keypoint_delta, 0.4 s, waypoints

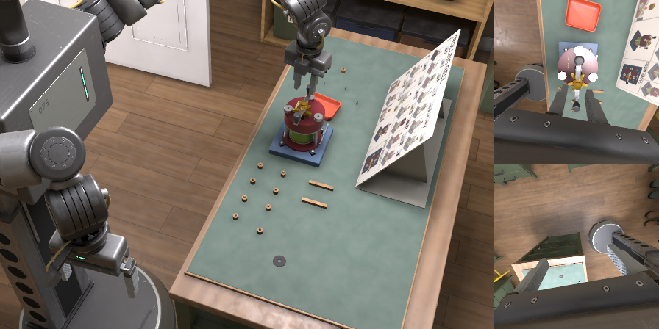R -232 960 569, 0 100 0, -96 0 27, 110. L 169 1167 1279, 0 100 1, 86 0 -51, 33. Base. Camera 1418, 1 76 65, 100 -2 0

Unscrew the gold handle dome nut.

R500500500 L500551493 B500500500
